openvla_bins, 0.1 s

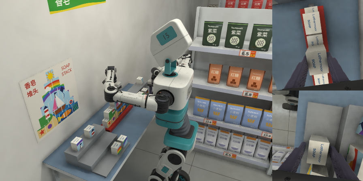R 172 63 1997, 2 88 48, -91 -18 38, 66. L -175 79 1697, 2 88 48, -91 -19 38, 46. Base. Camera 1059, -2 -88 -48

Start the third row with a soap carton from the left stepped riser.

128 128 128 127 128 128 79 128 128 128 128 128 128 131 128 128 128
